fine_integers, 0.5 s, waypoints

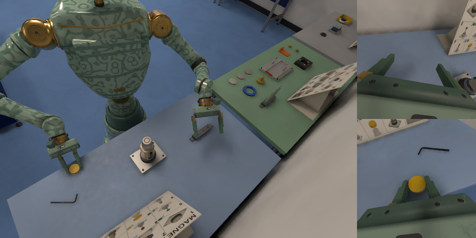R 471 -273 17, 79 15 -59, 19 -98 0, 42. L 551 329 157, 81 -11 -57, -13 -99 0, 110. Base. Camera 866 -15 855, -50 28 -82, 35 93 10
47125,-27311,1730,-27160,-2539,-13767,4216,55108,32867,15716,27273,-1838,14216,11000,0,0,0

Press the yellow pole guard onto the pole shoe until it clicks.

47709,-23026,6498,-26813,-3417,-13594,3223,55112,32865,15716,27301,-1843,14197,11000,3,3,0
